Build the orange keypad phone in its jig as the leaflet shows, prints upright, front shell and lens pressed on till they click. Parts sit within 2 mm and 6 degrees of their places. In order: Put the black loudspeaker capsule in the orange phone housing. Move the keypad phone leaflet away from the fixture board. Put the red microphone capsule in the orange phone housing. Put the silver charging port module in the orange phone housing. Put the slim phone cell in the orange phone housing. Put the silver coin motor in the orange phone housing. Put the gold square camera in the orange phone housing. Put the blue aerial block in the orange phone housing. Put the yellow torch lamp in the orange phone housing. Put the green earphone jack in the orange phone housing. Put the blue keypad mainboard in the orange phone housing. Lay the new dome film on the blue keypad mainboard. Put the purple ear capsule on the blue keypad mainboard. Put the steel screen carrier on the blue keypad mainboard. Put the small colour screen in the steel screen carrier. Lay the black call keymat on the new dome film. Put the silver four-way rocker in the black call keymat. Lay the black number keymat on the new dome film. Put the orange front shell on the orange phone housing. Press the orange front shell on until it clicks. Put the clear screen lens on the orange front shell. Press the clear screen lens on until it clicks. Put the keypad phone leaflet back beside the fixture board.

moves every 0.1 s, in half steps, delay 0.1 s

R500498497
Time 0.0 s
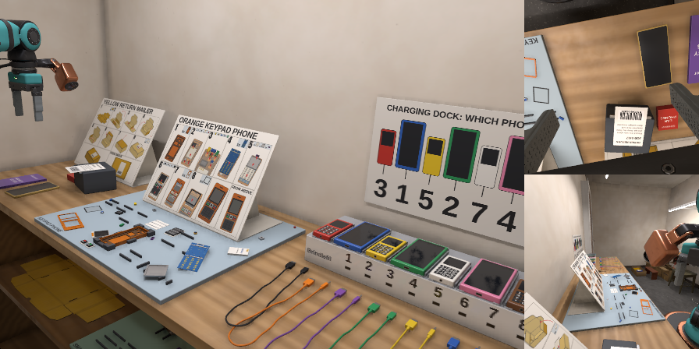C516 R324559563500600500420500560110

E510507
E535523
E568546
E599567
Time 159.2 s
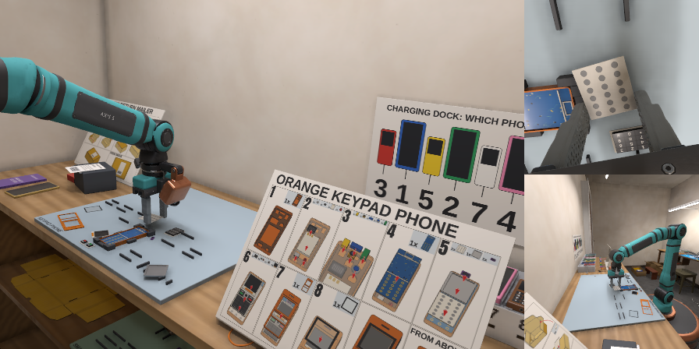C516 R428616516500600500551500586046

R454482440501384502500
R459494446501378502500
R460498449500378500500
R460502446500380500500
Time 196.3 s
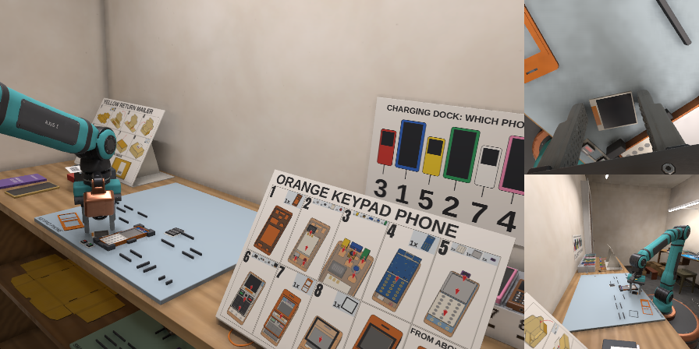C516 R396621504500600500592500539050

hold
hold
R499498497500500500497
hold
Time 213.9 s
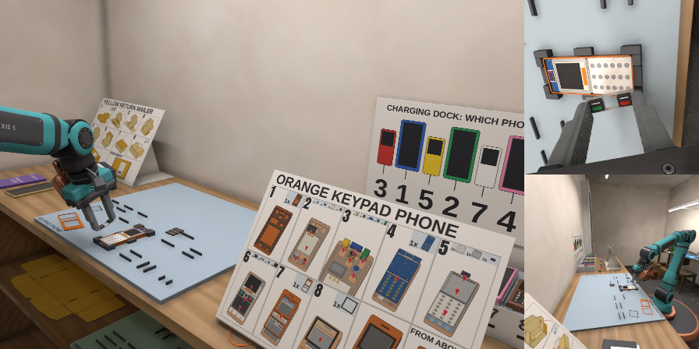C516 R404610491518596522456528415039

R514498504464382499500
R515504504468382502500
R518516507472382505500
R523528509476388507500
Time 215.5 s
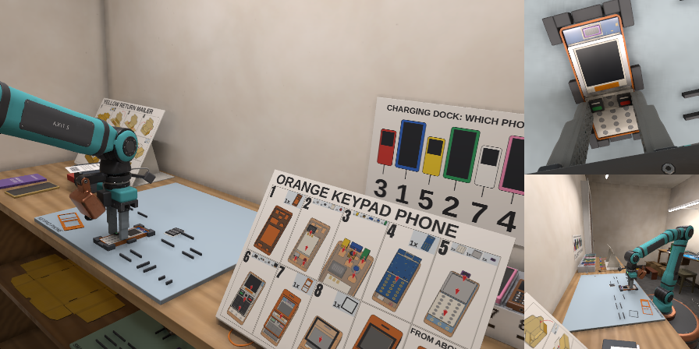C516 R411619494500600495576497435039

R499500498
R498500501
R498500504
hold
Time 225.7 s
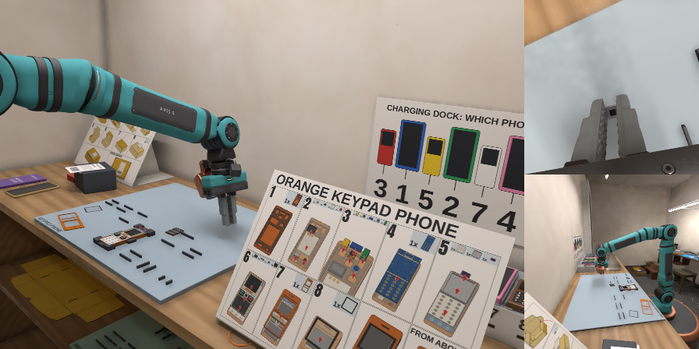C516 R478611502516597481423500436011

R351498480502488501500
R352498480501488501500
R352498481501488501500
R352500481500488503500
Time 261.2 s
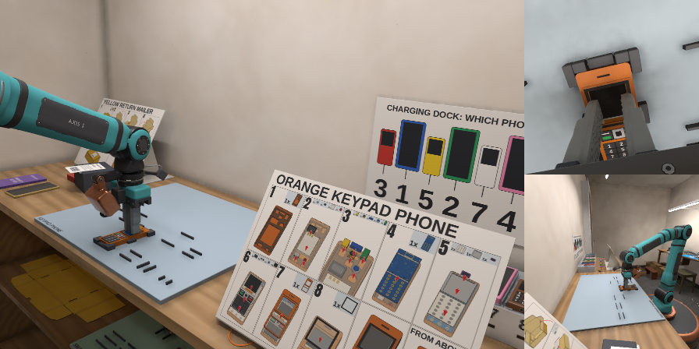C516 R417618501500600500576500435021

R499478498
R500484497
R500490497
hold
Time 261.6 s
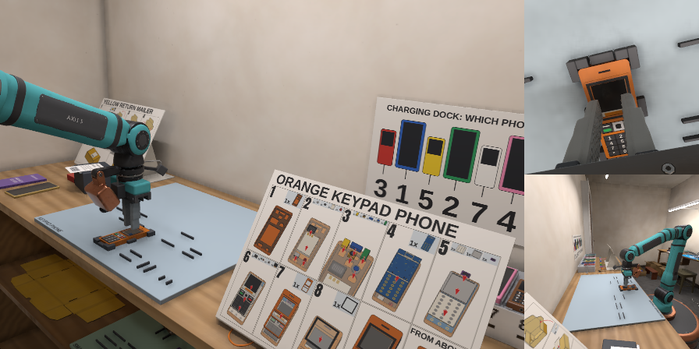C516 R417615501500600500576500435021

hold
hold
R524476485500514500500
R552452471500528500520
R581426453499542501500
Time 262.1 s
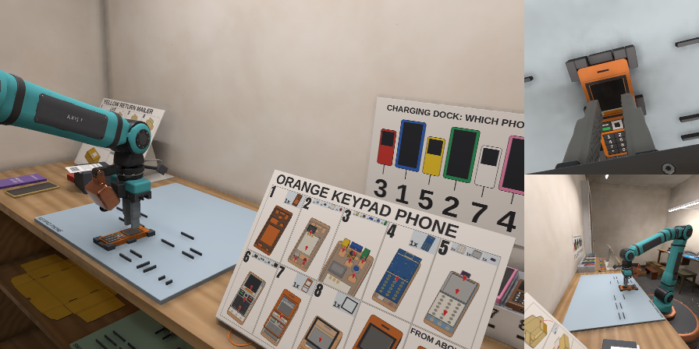C516 R418614501500600500575500434021

R596414440499550501500
R604408430499554501500
R608404427497552500500
R606402426497550501500
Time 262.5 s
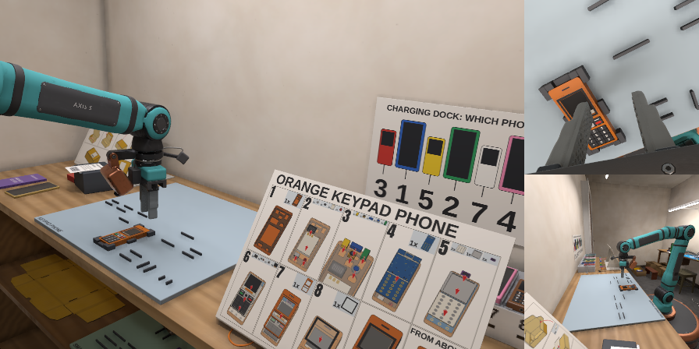C516 R433602492498600500555501417041

R603400429496550500500
R604396429496548500500
R602394430496546500500
R603394431496546499500
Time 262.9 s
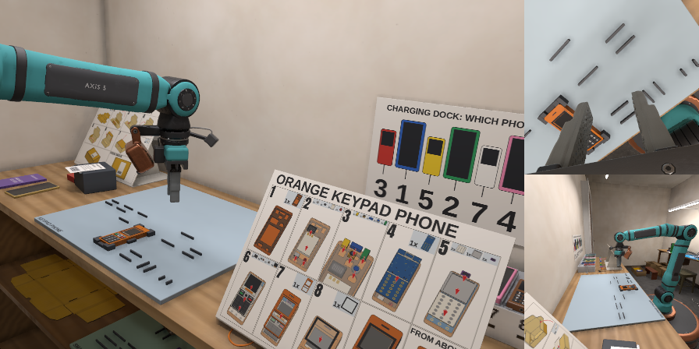C516 R451585481497600499529500404041

R605398430496546499500
R607402429496544499500
R610408424496542500500
R613414420496540498500
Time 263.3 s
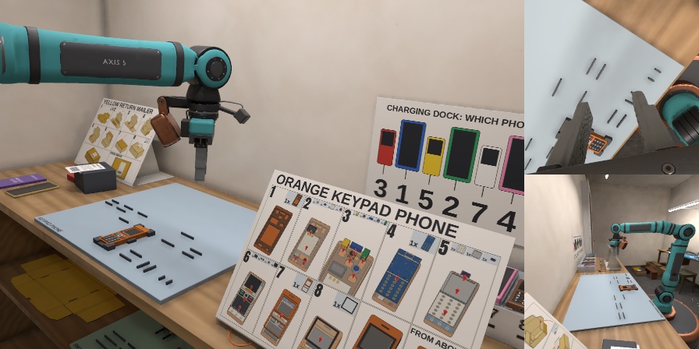C516 R468568470496600499503499400041

R614424417494540498500
R617436414494538499500
R621446410494538499500
R619460409494536499500
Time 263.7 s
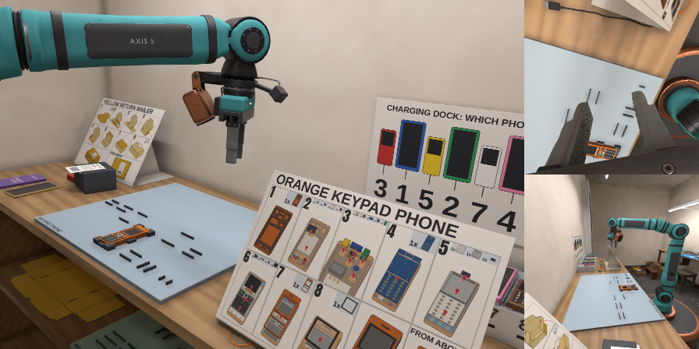C516 R487555456496600498480497402041

R617470410494532500500
R618480409492530500500
R623486406491530499500
R627494404491530499500
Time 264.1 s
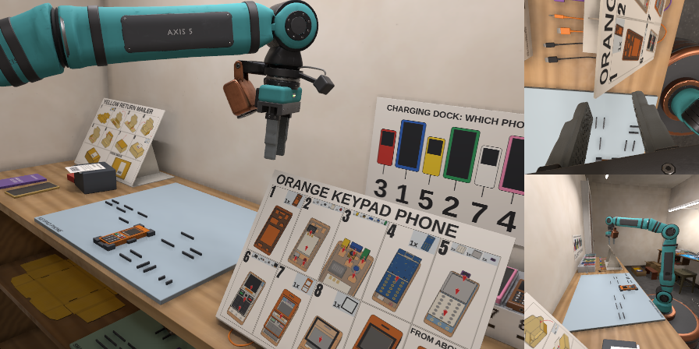C516 R507550441495600496462494408041

R627500403491530500500
R626504408491530500500
R622506411491528501500
R608508424493526500500
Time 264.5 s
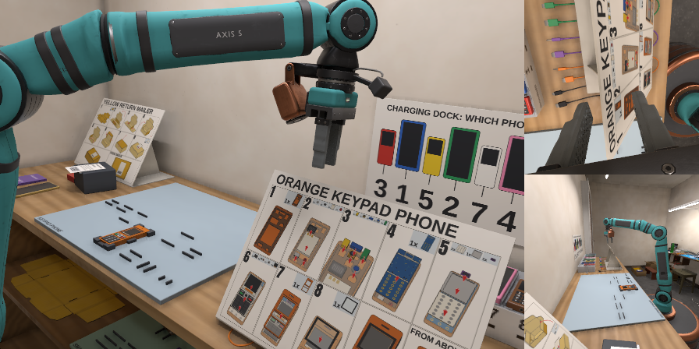C516 R528549426493599492447490416041

R587508439493520500500
R554504462496514501500
hold
R506498492
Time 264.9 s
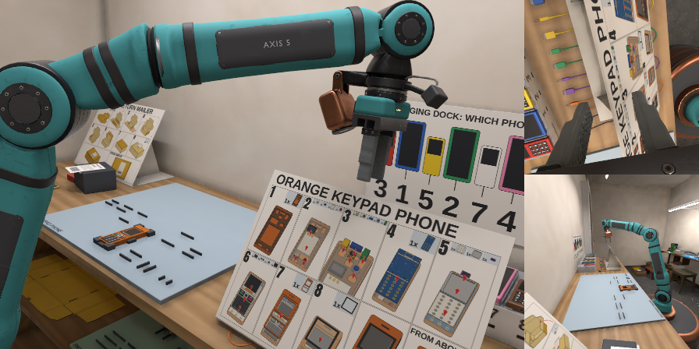C516 R544551415491599490436487424041

R500496497499500498500
hold
hold
R496510498
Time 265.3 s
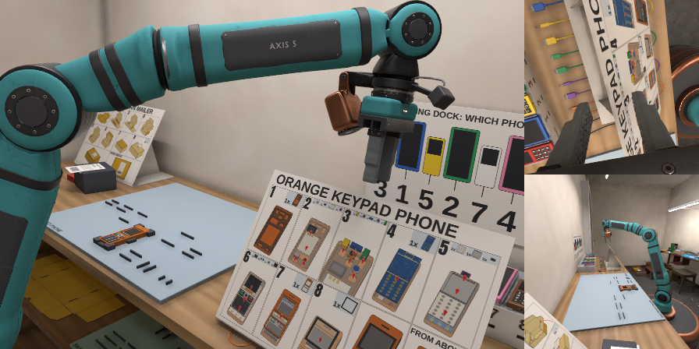C516 R546551414491599490436486425041

R495526497
R493540495
R492548494
R492546494
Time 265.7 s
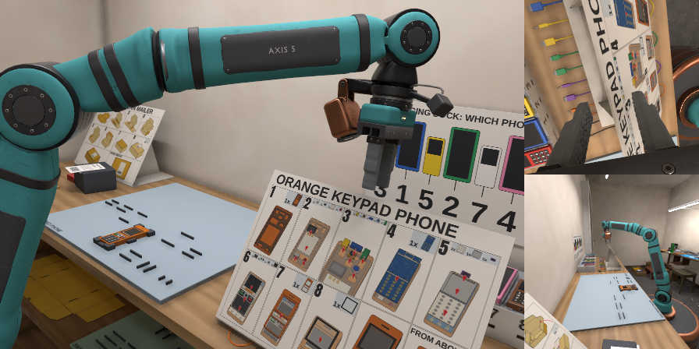C516 R545555414491599489436486425041

R492540494500500500484
R495530497
R495520497500500500480
R492506494
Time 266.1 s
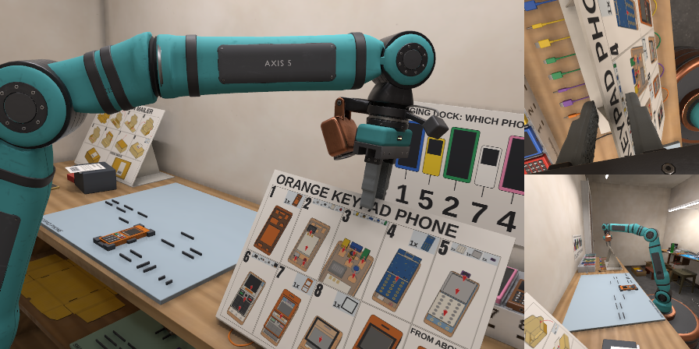C516 R545562413491599489436486425024

R487494488
R478482477
R471476469500500500496
R463472460
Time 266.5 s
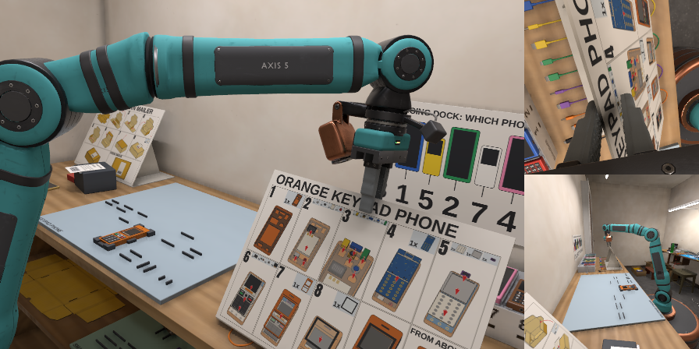C516 R543563411491599489436486425020

R458470454500500500497
R456472451
R454474450
R454476450
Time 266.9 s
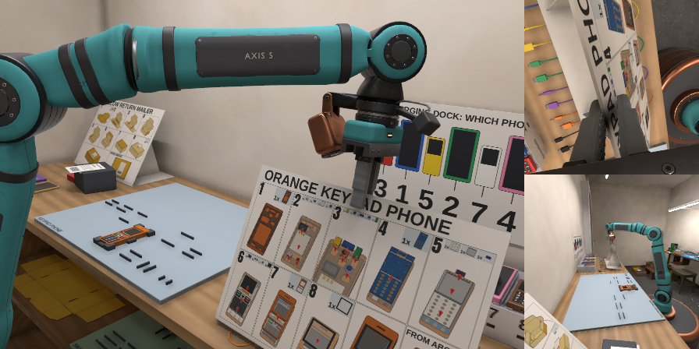C516 R537558404491599490436486425013

R457480453
R462484459
R469488466
R478492477
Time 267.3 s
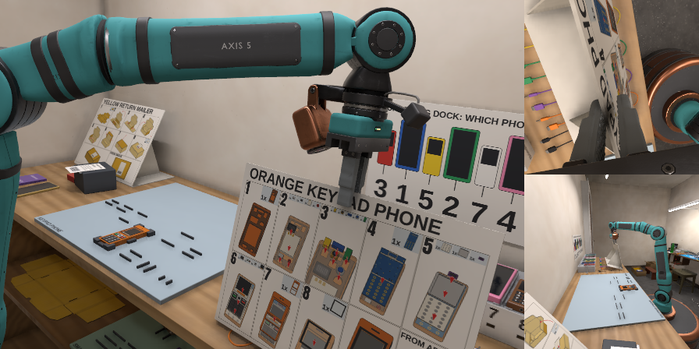C516 R530555396491599490436486425013

hold
hold
R496496498500500500487
hold
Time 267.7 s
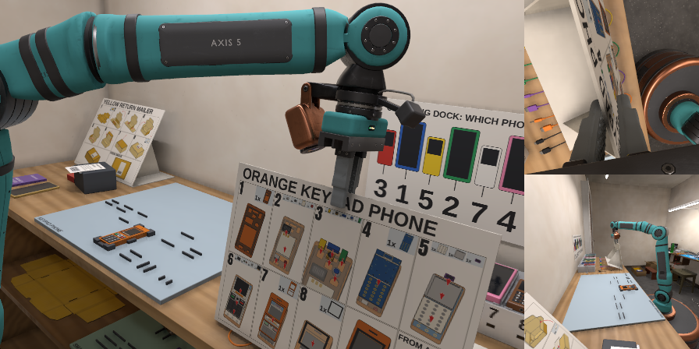C516 R528555393491599490436486425013

hold
hold
hold
hold
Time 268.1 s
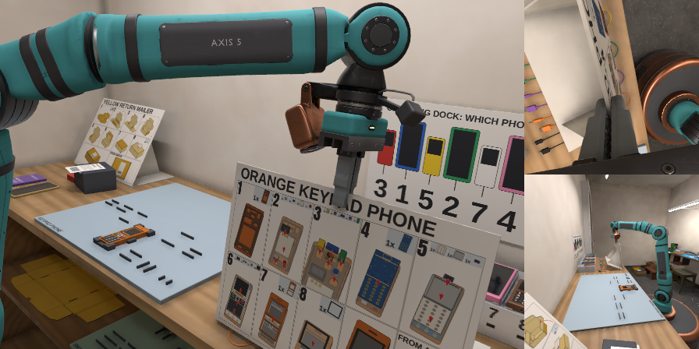C516 R528554393490599489436486425003

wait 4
R496492501
R496484501
R496472501
R496462498
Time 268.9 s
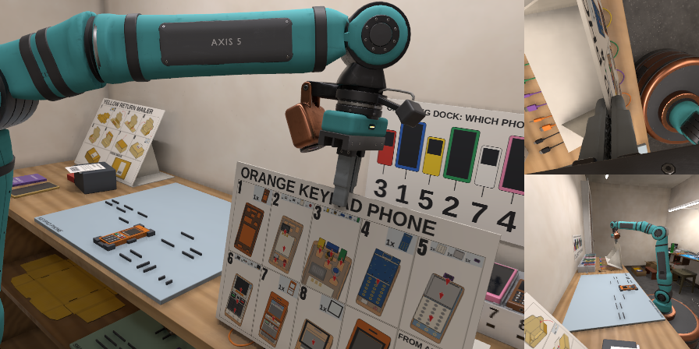C516 R528554393490599489436486425003

R496456498
R497452500
R497458500
R497466500
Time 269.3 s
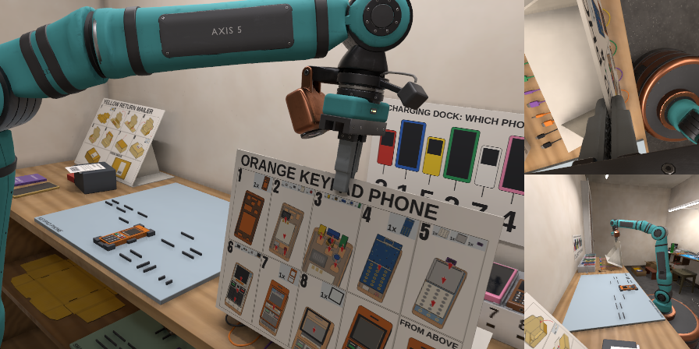C516 R528548393490599490436486425003

R497478500
hold
hold
hold
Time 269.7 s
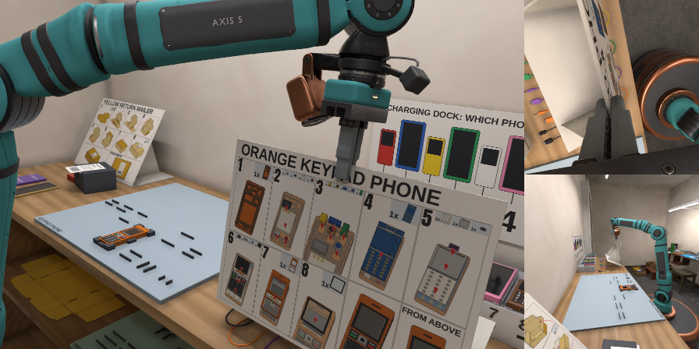C516 R528544393491599490436486425003

R485496510
R471496525
R454494542
R442494555
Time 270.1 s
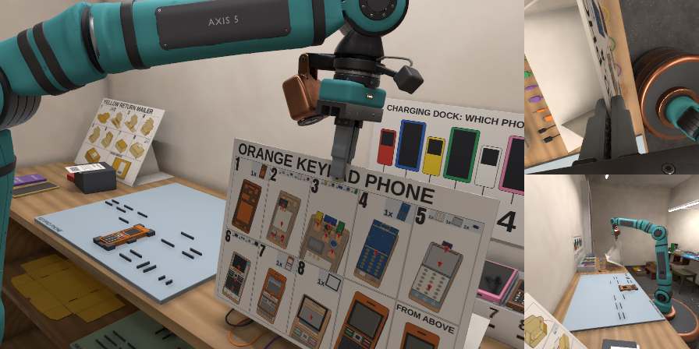C516 R525544396491599489436486425003

R433496563
R424496571
R419496575
R419496577
